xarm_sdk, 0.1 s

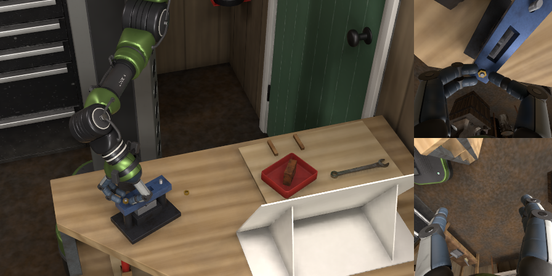R 661 -198 184, 0 0 -100, 100 0 0, 126, tips 0 -75 146, 12 74 147, -12 74 147. L 614 168 100, 1 -1 -100, 31 95 -1, 16, tips 0 17 129, 12 -16 130, -12 -16 130. Base. Camera 1667 448 1285, -74 -6 -67, -8 100 0
right.set_servo_cartesian([661.2, -198.5, 184.1, -179.8, 0.0, 90.0])
right.set_gripper_position(850)
right.move_thumb(0.0, -74.9, 145.6)
right.move_index(11.5, 73.6, 146.7)
right.move_middle(-11.5, 73.6, 146.7)
left.set_servo_cartesian([613.8, 167.8, 100.4, -179.6, 0.7, 161.7])
left.set_gripper_position(106)
left.move_thumb(0.0, 17.0, 129.1)
left.move_index(11.5, -15.7, 130.5)
left.move_middle(-11.5, -15.8, 130.5)
base.move(0.0, 0.0, 0.0)

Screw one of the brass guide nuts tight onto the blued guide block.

right.set_servo_cartesian([661.2, -198.4, 184.0, -179.8, 0.0, 90.0])
left.set_servo_cartesian([613.1, 168.4, 101.4, -180.0, 0.1, 197.7])
left.set_gripper_position(104)
left.move_thumb(0.0, 17.1, 129.1)
left.move_index(11.5, -15.8, 130.4)
left.move_middle(-11.5, -15.4, 130.8)
base.move(0.1, -0.1, 0.0)
